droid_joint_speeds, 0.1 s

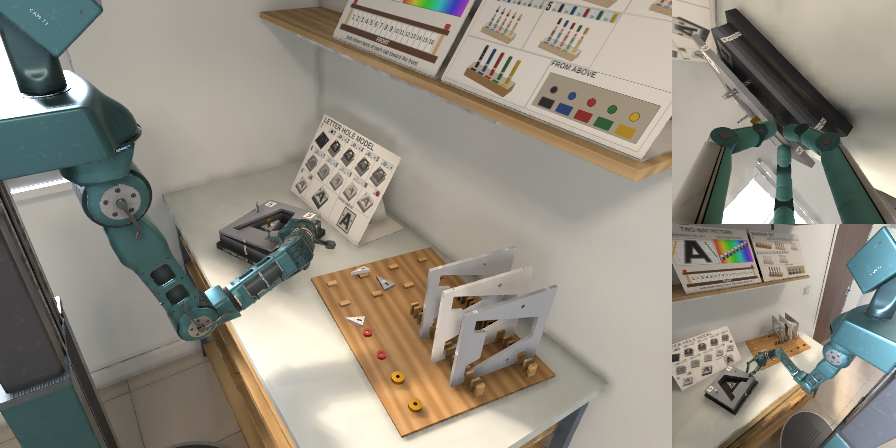R joints -5 8 101 61 -59 167, 481 235 926, -1 79 -61, -87 -31 -39, 17, tips 0 -19 152, 7 4 153, -20 11 153. Torso joints 684. Base. Camera 55 -792 1713, 42 72 -55, 87 -50 1

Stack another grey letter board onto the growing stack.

[0.05, 0.02, 0.18, -0.21, -0.20, 0.12, 0.89, 0.000, -0.011, 0.006, 0.052, 0.030, 0.012, 0.000, 0.000, 0.000, 0.000, 0.000, 0.000, 0.00]
